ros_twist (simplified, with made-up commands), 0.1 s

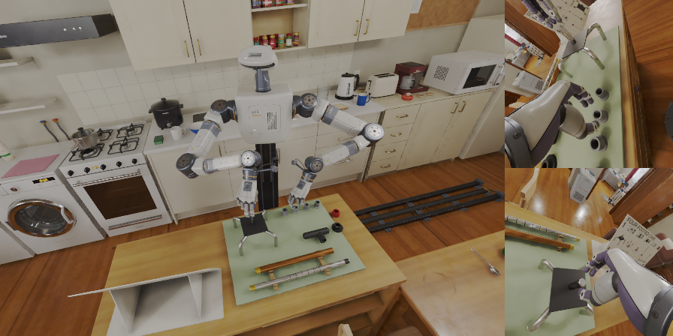R 530 -79 196, 0 0 -100, 97 -24 0, 34, tips 15 22 124, 24 71 125, 6 71 125, -10 40 66, -21 39 59. L 384 136 75, 0 0 -100, -70 72 0, 37, tips 15 -21 124, 24 -73 125, 7 -73 125, -10 -40 67, -22 -39 60. Base. Camera 1212 -19 927, -80 -5 -59, -1 100 -8

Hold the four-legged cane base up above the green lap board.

right_twist: {linear: {x: 0.005, y: -0.001, z: -0.075}, angular: {x: 0.00, y: 0.00, z: 0.00}}
right_gripper: {position: 0.034}
right_thumb: {thumb_x: 0.000, thumb_y: 0.000, thumb_z: 0.000}
right_index: {index_x: 0.000, index_y: 0.000, index_z: 0.000}
right_middle: {middle_x: 0.000, middle_y: 0.000, middle_z: 0.000}
right_ring: {ring_x: 0.000, ring_y: 0.000, ring_z: 0.000}
right_little: {little_x: 0.000, little_y: 0.000, little_z: 0.000}
left_twist: {linear: {x: 0.000, y: 0.006, z: -0.064}, angular: {x: 0.00, y: 0.00, z: 0.00}}
left_gripper: {position: 0.037}
left_thumb: {thumb_x: 0.000, thumb_y: 0.000, thumb_z: 0.000}
left_index: {index_x: 0.000, index_y: 0.000, index_z: 0.000}
left_middle: {middle_x: 0.000, middle_y: 0.000, middle_z: 0.000}
left_ring: {ring_x: 0.000, ring_y: 0.000, ring_z: 0.000}
left_little: {little_x: 0.000, little_y: 0.000, little_z: 0.000}
cmd_vel: {linear: {x: 0.000, y: 0.000}, angular: {z: 0.00}}
